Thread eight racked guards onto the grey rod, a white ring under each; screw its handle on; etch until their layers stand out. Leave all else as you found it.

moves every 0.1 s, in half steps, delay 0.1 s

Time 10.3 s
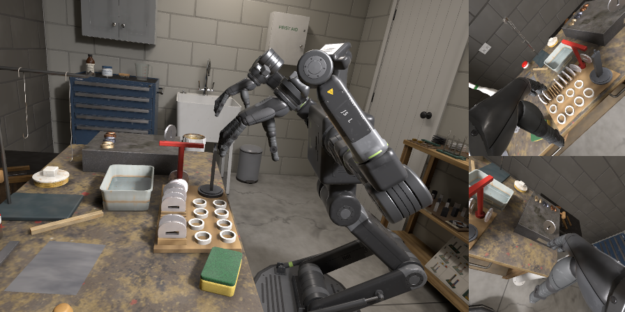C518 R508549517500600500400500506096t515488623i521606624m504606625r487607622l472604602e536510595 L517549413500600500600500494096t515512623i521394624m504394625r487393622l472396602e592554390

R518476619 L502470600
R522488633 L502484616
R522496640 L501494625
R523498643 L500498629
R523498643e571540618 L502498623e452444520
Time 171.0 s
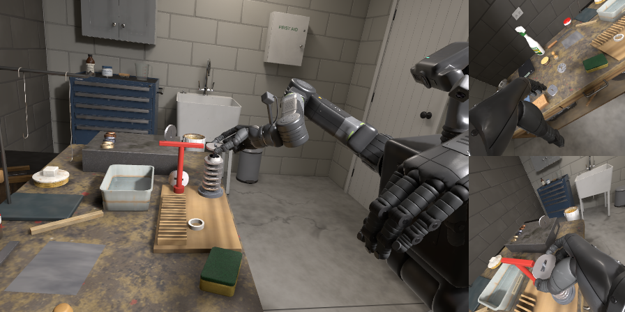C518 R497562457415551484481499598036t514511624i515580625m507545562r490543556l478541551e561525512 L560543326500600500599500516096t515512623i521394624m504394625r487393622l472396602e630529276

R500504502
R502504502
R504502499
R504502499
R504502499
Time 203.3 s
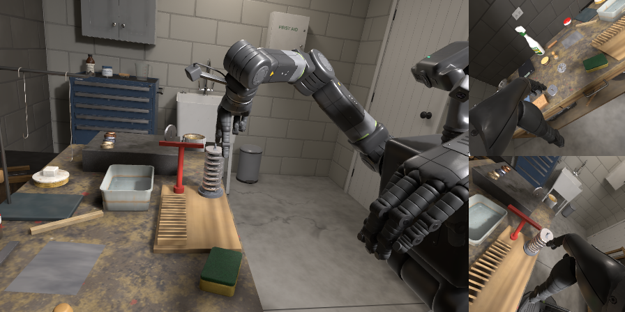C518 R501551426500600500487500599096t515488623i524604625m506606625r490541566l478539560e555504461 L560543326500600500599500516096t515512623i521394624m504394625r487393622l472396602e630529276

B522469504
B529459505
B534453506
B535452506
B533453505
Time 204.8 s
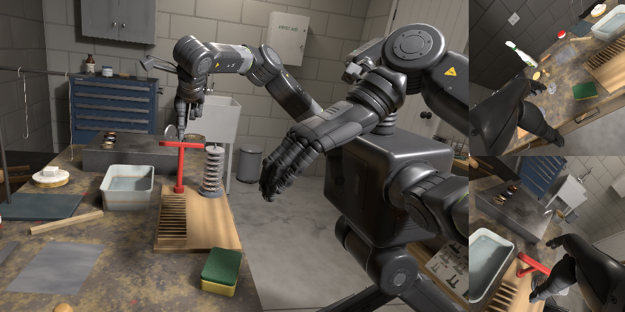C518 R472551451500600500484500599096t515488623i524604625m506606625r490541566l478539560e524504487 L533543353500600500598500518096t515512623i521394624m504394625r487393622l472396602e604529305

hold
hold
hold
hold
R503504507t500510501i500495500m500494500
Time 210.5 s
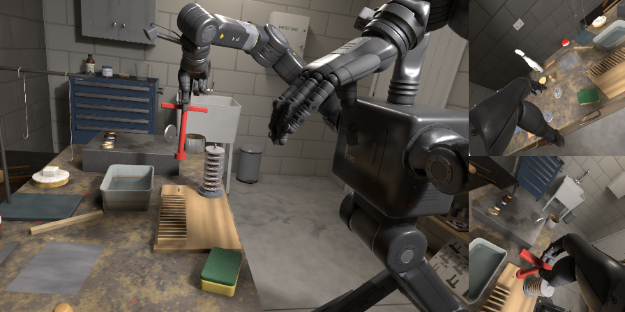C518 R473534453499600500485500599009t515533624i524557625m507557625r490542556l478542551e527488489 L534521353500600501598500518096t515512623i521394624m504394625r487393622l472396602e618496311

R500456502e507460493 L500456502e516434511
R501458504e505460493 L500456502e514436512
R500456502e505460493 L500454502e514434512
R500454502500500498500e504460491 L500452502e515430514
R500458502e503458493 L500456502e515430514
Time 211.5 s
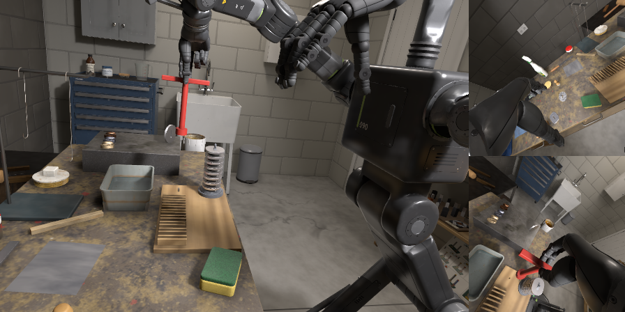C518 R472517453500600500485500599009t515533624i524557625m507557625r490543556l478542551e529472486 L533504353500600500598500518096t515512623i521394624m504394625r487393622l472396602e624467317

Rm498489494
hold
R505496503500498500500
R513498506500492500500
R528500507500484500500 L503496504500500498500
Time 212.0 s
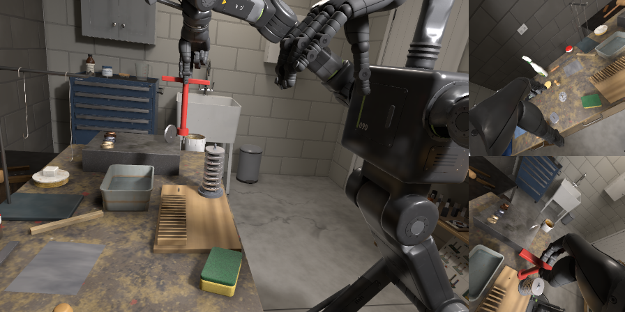C518 R472517453500600500485500599009t515533624i524557625m505557625r490543556l478542551e529472486 L533504353499600501598500518096t515512623i521394624m504394625r487393622l472396602e624467317

R553500510500470500500e520466555
R573502511502458498500e536448564
R584504513502454498500e549438558
R579506512502460498500e546448548
R563510511502474498500e529470537
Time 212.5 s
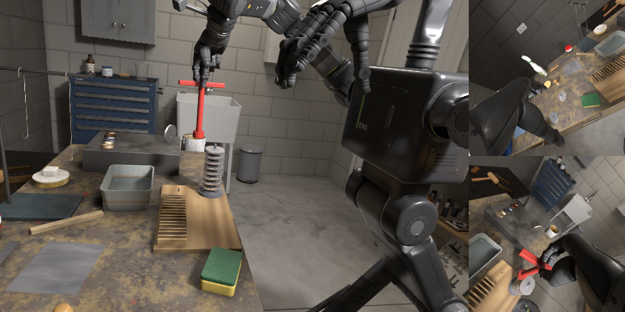C518 R485518455500600501460499592009t515533624i524557625m505557625r490543556l478542551e535463498 L533504353501600501598499518096t515512623i521394624m504394625r487393622l472396602e624467317

R546510508502486498500e515486526
R527508505
R515504505i497490496
hold
R503498504500500498500
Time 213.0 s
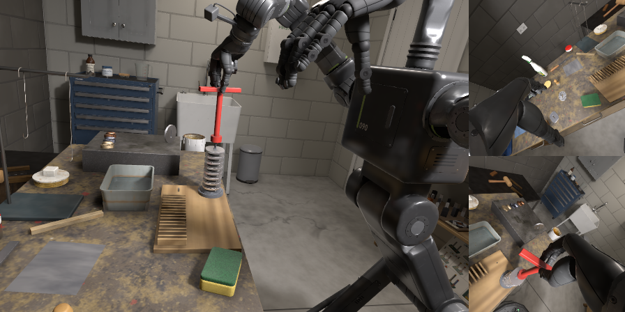C518 R495521456501600502449499586009t515533624i524557625m505557625r490543556l478542551e539458504 L533504353500600501598499518096t515512623i521394624m504394625r487393622l472396602e624467317

hold
hold
hold
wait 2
R498498502t501519493m500490495
hold
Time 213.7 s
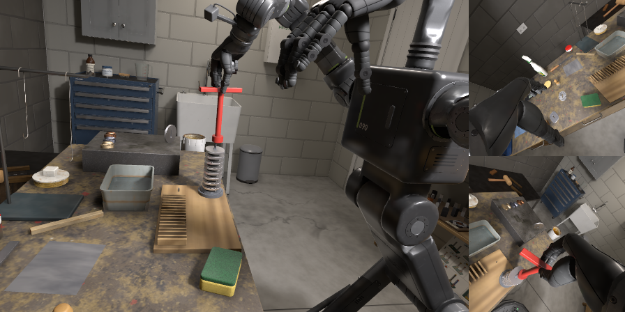C518 R495521457502600502449499586009t515533624i523557625m505556625r490543556l478542551e539459505 L533504353500600501598500518096t515512623i521394624m504394625r487393622l472396602e624467317

hold
hold
R501498504498500502500
R503500504496500503500
R503500504494500503500
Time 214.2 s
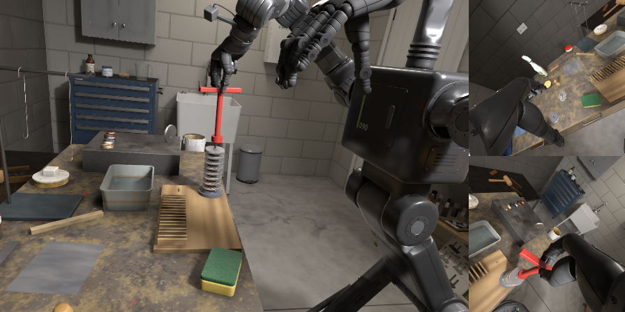C518 R495521457501600502449499586009t515533624i523557625m506556625r490543556l478542551e539459505 L533504353500600501598500518096t515512623i521394624m504394625r487393622l472396602e624467317

R503500504494500503500
R501500504
hold
Rt500519493
hold
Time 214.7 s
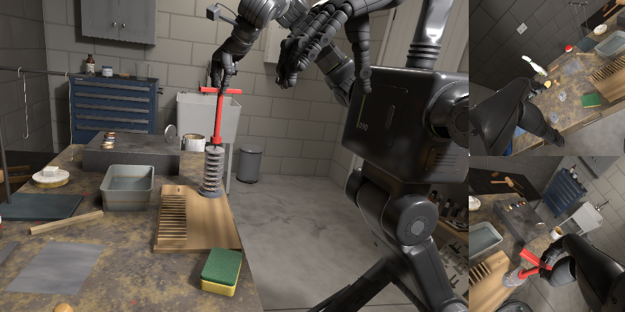C518 R495521457500600499449501586009t515533624i523557625m506556625r490543556l478542551e539459506 L533504353500600501598500518096t515512623i521394624m504394625r487393622l472396602e624467317

hold
hold
R501500504
R501504504
R501506504
R500508502
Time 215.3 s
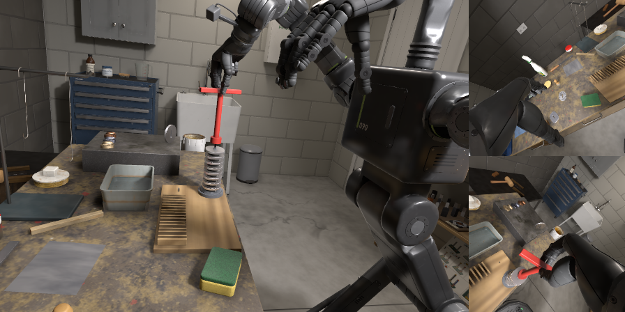C518 R495522457500600499449501586009t515533624i523557625m506556625r490543556l478542551e539459506 L533504353500600501598500518096t515512623i521394624m504394625r487393622l472396602e624467317

R500510502
R500510502
R501510504
R501508504
R501508504
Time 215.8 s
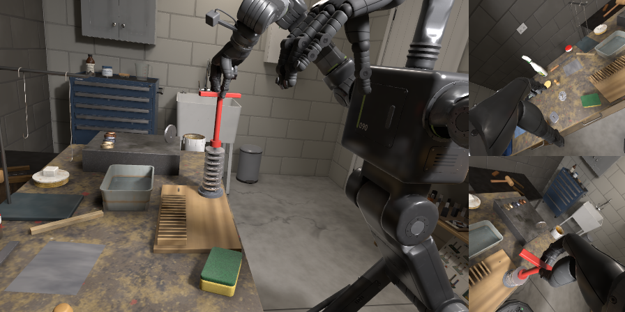C518 R495524457500600499449501586009t515533624i523557625m506556625r490543556l478542551e538460506 L533504353500600501598500518096t515512623i521394624m504394625r487393622l472396602e624467317

R500506502
hold
hold
R498498502
hold
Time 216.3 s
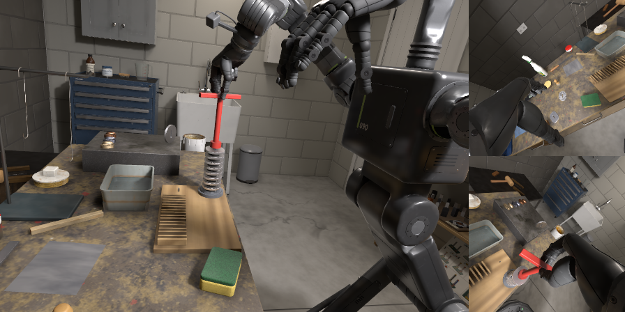C518 R495525457499600499449500586008t515533624i523557625m506556625r490543556l478542551e538460506 L533504353500600501598500518096t515512623i521394624m504394625r487393622l472396602e624467317

hold
hold
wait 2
R501500504500516500500
R503500504500536500500
R503500504500558500500
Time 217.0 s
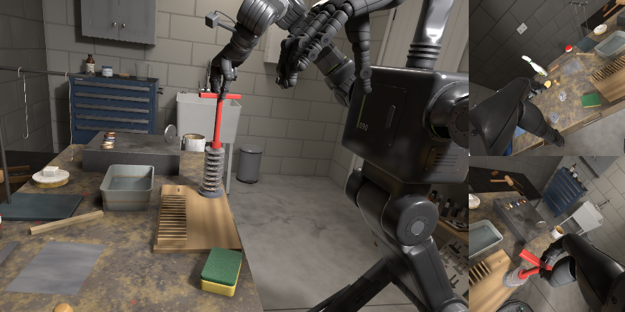C518 R495525457500600499449501586009t514533624i523557625m506556625r490543556l478542551e538460506 L533504353500600501598500518096t515512623i521394624m504394625r487393622l472396602e624467317

R501500504500574500500
R503500504500584500500
R502500502500586500500e486514456
R502500502500572500500
R503500504500554500500
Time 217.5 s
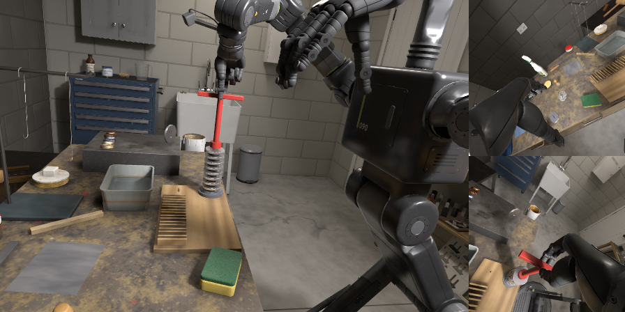C518 R496525457499600500508501600009t514533624i523556625m506557625r490543556l478542551e535463496 L533504353500600501598500518096t515512623i521394624m504394625r487393622l472396602e624467317

R503500504500528500500
hold
R500500502500502500500
hold
hold
Rt501510498i500495499m500494498
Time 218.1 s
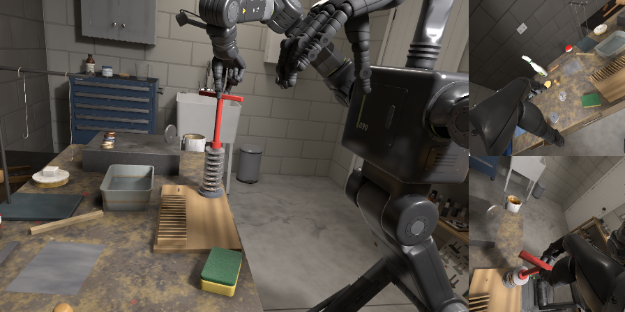C518 R496525457499600500533500594009t514532624i523556625m506557625r490543556l478542551e534464493 L533504353500600501598500518096t515512623i521394624m504394625r487393622l472396602e624467317

Rt500499500i500499500m500499500
Ri500501500m500501500
Rt500499500i499502500m500502500
Rt500499500i500503500m500502500
Rt500498500i500503500m500503500
Rt500491500i500510500m500510500r500499502l500499503
Rt501487500i500515500m500515500r500498506
Rt501487500i501516500m500515500r500499505l501498506
Rt501493500r500499503l500499504
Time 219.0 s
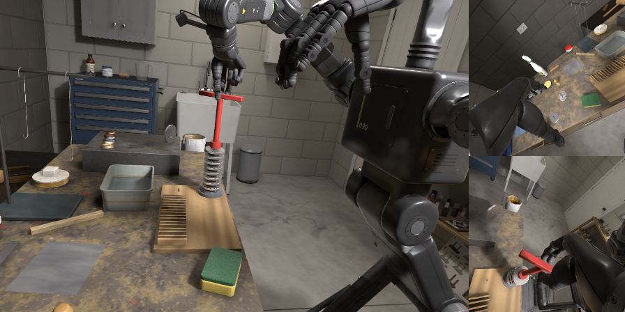C518 R496525457499600500533500594029t514523624i523567626m506568625r490542558l478541553e534464493 L533504353500600501598499518096t515512623i521394624m504394625r487393622l472396602e624467317

Rr500500502l500500503
Rr500500502l500500502
Rr500500502
Rr500500502
Rr500500502l501500501
R502496502
R502490502500498500500r500499501
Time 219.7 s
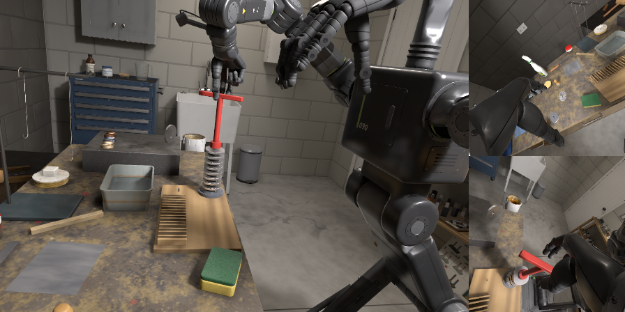C518 R496525457499600500533500594046t515516624i524578626m506577625r490541564l478540558e534464493 L533504353500600501598500518096t515512623i521394624m504394625r487393622l472396602e624467317

R504480501500494500500r500499501l500499501
R507472503504486501500
R513468504509472504500
R521474502514456508500
R529484501516442509500
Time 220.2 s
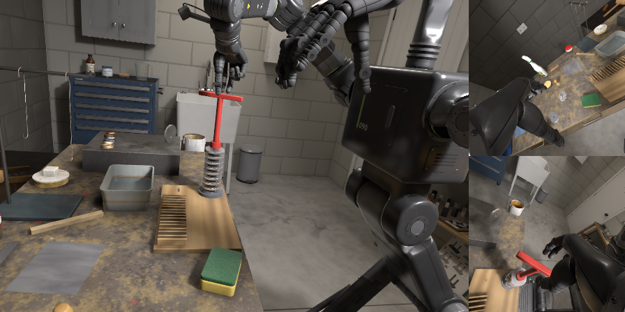C518 R497521457498600503524498597046t515516624i524578626m506577625r490540566l479539560e535462493 L533504353500600501598499518096t515512623i521394624m504394625r487393622l472396602e624467317

R531492502518436509500e533466512
R533496504520432510500
R531496504520432510500
R533496504520430510500e548456516
R531496504520434508500e550456515
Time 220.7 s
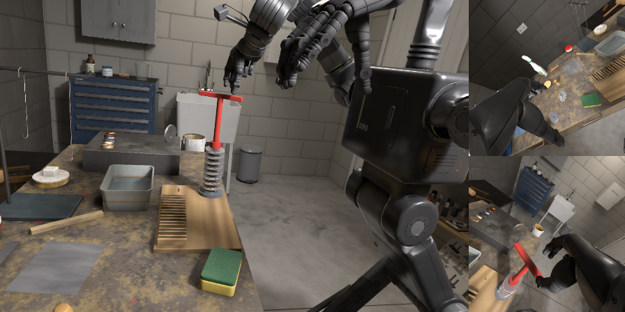C518 R503519458486598513478484596046t515516624i524578626m506577625r490540566l479539560e543454497 L533504353500600501598499518096t515512623i521394624m504394625r487393622l472396602e624467317

R529498505520438508500e544466518
R523500504515452505500
R515500503511464504500
R509498502505480503500
hold
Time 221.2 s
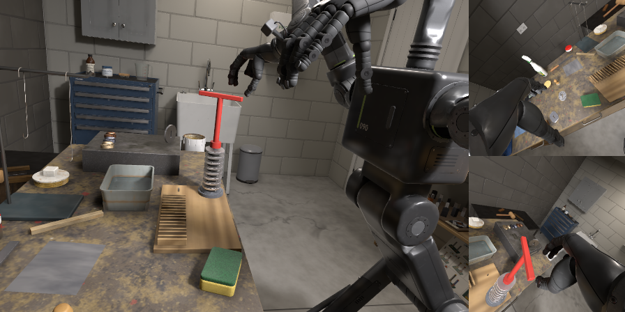C518 R509518458472594517437468571046t515516624i524578626m506577625r490540566l479539560e551448502 L533504353500600501598500518096t515512623i521394624m504394625r487393622l472396602e624467317

hold
hold
Rt505502500i500504500m500501500
Rt530517498i501519499m501513502r500499505l500500501
Rt550539486i502541491m500539500r498509535l500500514
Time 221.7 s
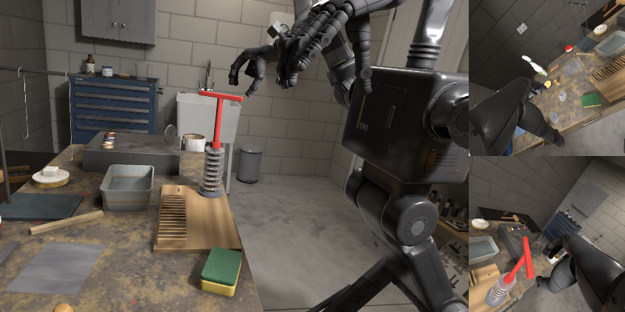C518 R509518458470594516433467567046t516516624i524578626m506577625r490540566l479539560e552447503 L533504353500600501598500518096t515512623i521394624m504394625r487393622l472396602e624467317

Rt548559469i503556475m499560488r493551554l493523540
Rt520566456i501541477m498558477r492596531l483565536
Rt491553462m498537477r494595496l479577513
Rt485530477i500509491l486558490
Rt493510491i499501500m500503497l496522489
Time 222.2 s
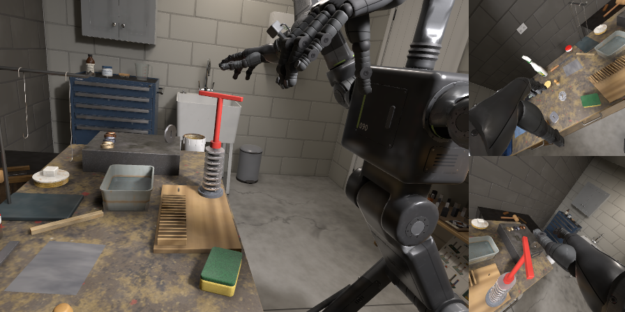C518 R509518458470594516434467567037t568591583i526638603m505648608r482625613l463595603e552447503 L533504353500600501598500518096t515512623i521394624m504394625r487393622l472396602e624467317

Rt499495503i494478518m499479515r500495504l500504497
Rt495479512i490444529m499432520r502451521l503479511
Rt483465513i493420522m501401489r506409502l511440507
Rt471457503i497432507m503420459r507411463l517426479
Rt470465496i500460497m503460452r505447451l514446461
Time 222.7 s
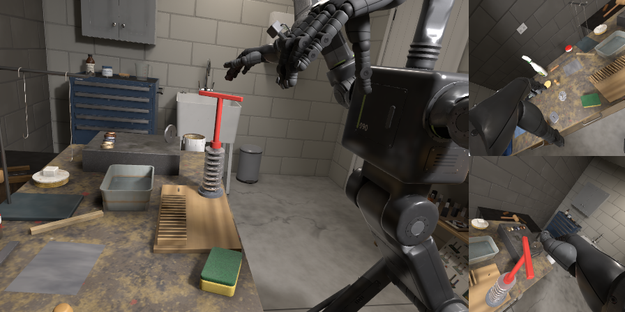C518 R509518458470594516434467567000t552583587i517590628m503583623r485592620l464592603e552447503 L533504353500600501598500518096t515512623i521394624m504394625r487393622l472396602e624467317

Rt480477494l509480465
Rt489488495i500495499
Rt496496497i501497499r500500494l501500494
R499506504t498498499l500501496
R499520504t499499499r500501496
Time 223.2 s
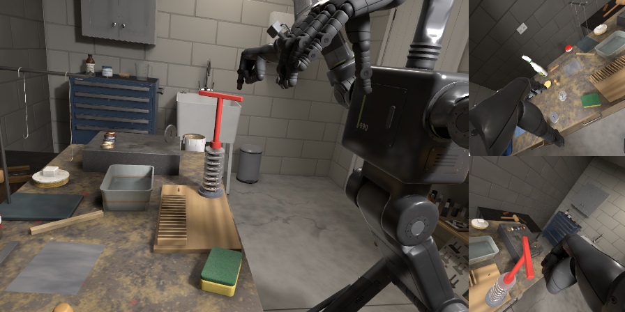C518 R509518458470594517434467567000t522545581i517549625m506543575r490539570l477538563e552447503 L533504353500600501598500518096t515512623i521394624m504394625r487393622l472396602e624467317

R499534504
R498540502
R499530494t499500500
R500516478i499502501
R492504457
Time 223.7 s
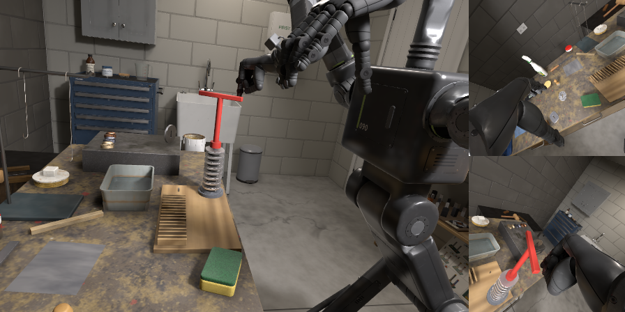C518 R509525458470594517434467567000t522544580i518546624m506543575r490540566l477539560e548450501 L533504353500600501598500518096t515512623i521394624m504394625r487393622l472396602e624467317

R474500438
R447500437e481516442
R417498450e475522456
R402498488e472526489
R402500531e460538534
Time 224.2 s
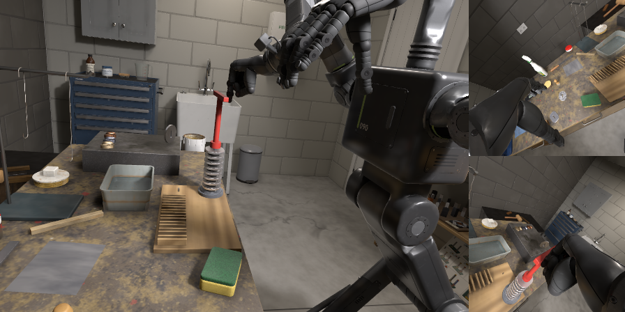C518 R501526445470594517434467567000t521544580i517548625m506543575r490540566l477539560e545453489 L533504353500600501598500518096t515512623i521394624m504394625r487393622l472396602e624467317

R423500569e468532569
R457500598i500499500
R501498604
R546498593i500501500
R581498562i500502501
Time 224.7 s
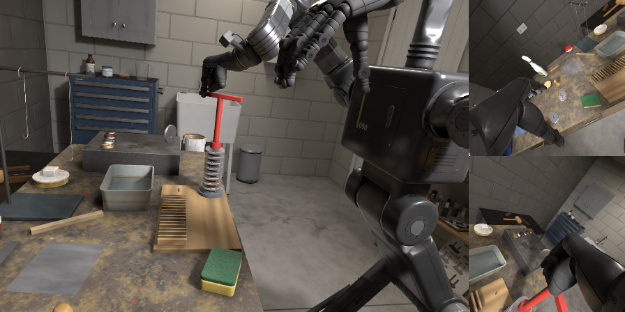C518 R486526459470594516433467567000t521544580i517546624m506543575r490540566l477539560e540458504 L533504353500600500598499518096t515512623i521394624m504394625r487393622l472396602e624467317

R600498524e537472522
R598498482e533462471
R581498442i499502501e520468431
R547498412e495486409
R505500397e475512407
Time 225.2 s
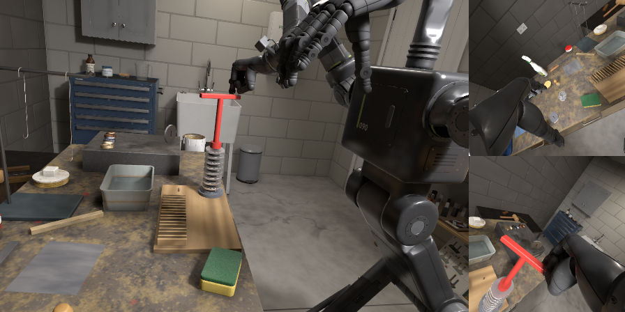C518 R506526463469594516434467567000t521544580i517549625m506543575r490540566l477539560e547451506 L533504353500600500598500518096t515512623i521394624m504394625r487393622l472396602e624467317

R461500410
R423502435
R402500476
R400500519i500499500
R418500560i500498499
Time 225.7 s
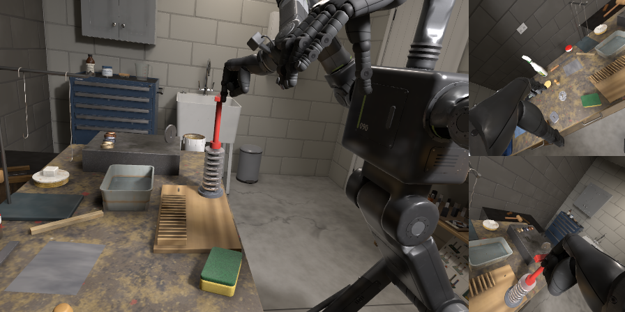C518 R497526444470594517434467567000t521544580i517549625m506543575r490540566l477539560e541456490 L533504353500600501598500518096t515512623i521394624m504394625r487393622l472396602e624467317

R448498591
R491498603
R534498597i500501501e530482586
R572498572
R596498535i499503501
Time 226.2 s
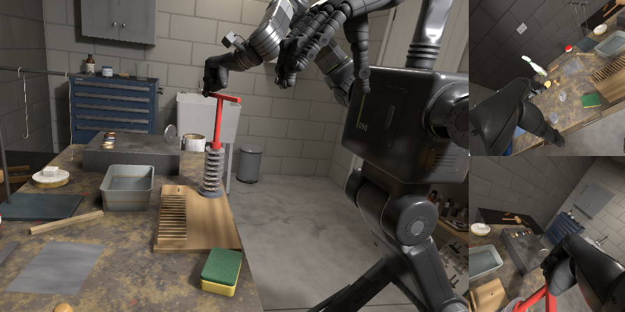C518 R487526463470594516433467567000t521544580i518545623m506543575r490540566l477539560e541457507 L533504353500600501598499518096t515512623i521394624m504394625r487393622l472396602e624467317

R600498491i499503501
R586500449
R554500419i499502500
R514500402e491496400
R472500405
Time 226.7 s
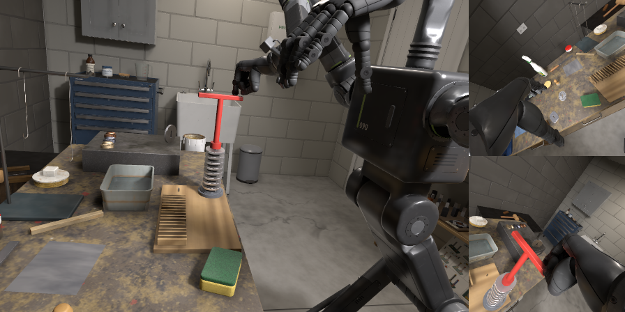C518 R508526460469594516434466567000t521544580i517549625m506543575r490540566l477539560e545452503 L533504353500600500598500518096t515512623i521394624m504394625r487393622l472396602e624467317

R433500425i500499500
R408500464
R398500511i500498500
R412500553
R437498587i500498499
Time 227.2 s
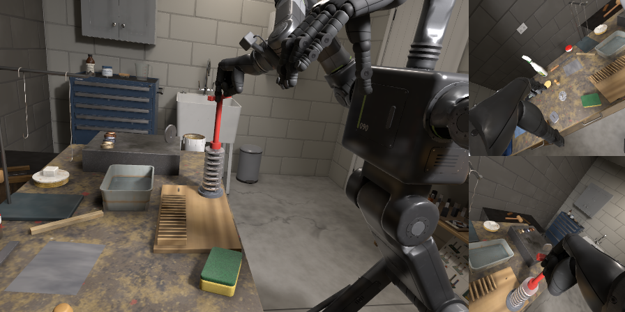C518 R494526445470594517434467567000t521544580i517549625m506543575r490540566l477539560e540457490 L533504353500600501598500518096t515512623i521394624m504394625r487393622l472396602e624467317

R482498601i500499500e513492583
R525498601i500501500
R565498577
R594498546
R600498502i499503501
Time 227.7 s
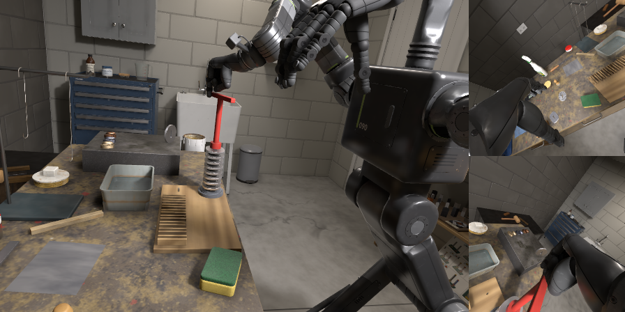C518 R488526464470594516433467567000t521544580i518546624m506543575r490540566l477539560e543456509 L533504353500600501598499518096t515512623i521394624m504394625r487393622l472396602e624467317

R592498460i499504501
R561500424i499504501e503482418
R524500400i499503501e493492398
R482500402i500496499
R442500419i501494498
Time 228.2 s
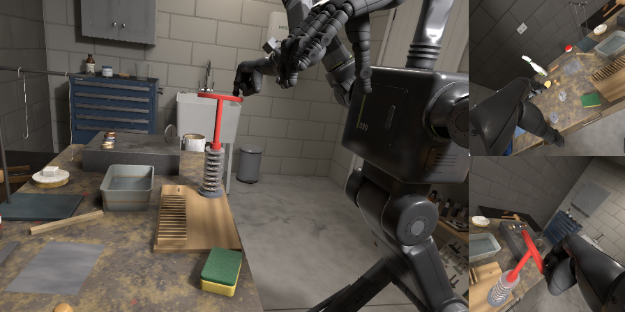C518 R508526456469594517434466567000t521544580i516553626m506543575r490540566l477539560e546452498 L533504353500600500598500518096t515512623i521394624m504394625r487393622l472396602e624467317

R412502455i501492497
R396500499i501494498
R406500544
R432498580i500498499e479524575
R469498595i500497499e491518593
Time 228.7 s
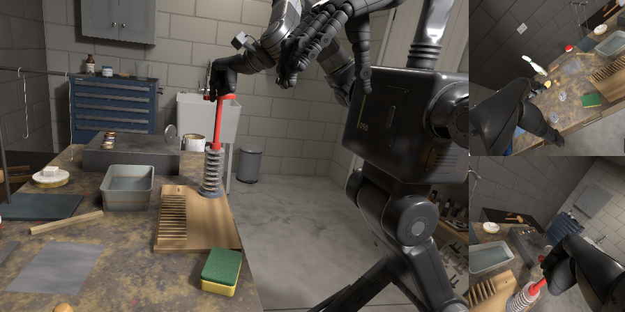C518 R490527447471594517433467567000t521544580i518544623m506543575r490540566l477539560e540457491 L533504353500600501598500518096t515512623i521394624m504394625r487393622l472396602e624467317

R504498597
R529498578
R540498552i500501500
R534492528
R519480513502498500500
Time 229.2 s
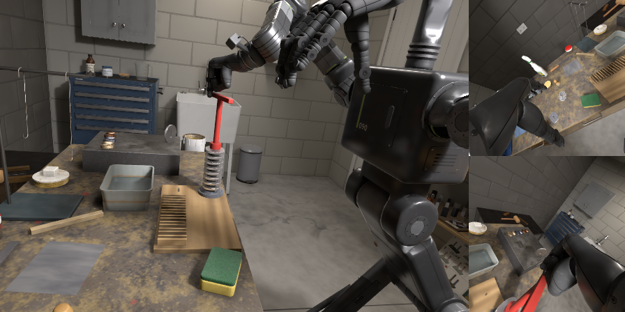C518 R489527466470594516433467567000t521543580i518543623m506543575r490540566l477539560e541459511 L533504353500600500598500518096t515512623i521394624m504394625r487393622l472396602e624467317

R506468501501490496500i500501500
R503462493500476490500i499502500
R504466487499456484500
R505478483500440478500
R506488479499430474500i500502501
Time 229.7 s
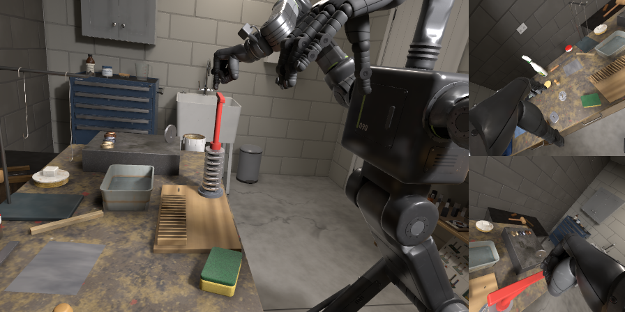C518 R492520465473595513422471556000t521543581i518544623m506543575r490540566l477539560e545457518 L533504353500600501598500518096t515512623i521394624m504394625r487393622l472396602e624467317

R506492477499426474500e515528570
R505492475499424474500e512532565
R505492473499426474500i499502501e504536554
R504494477498434476500i499502501e498536541
R503494483499450482500
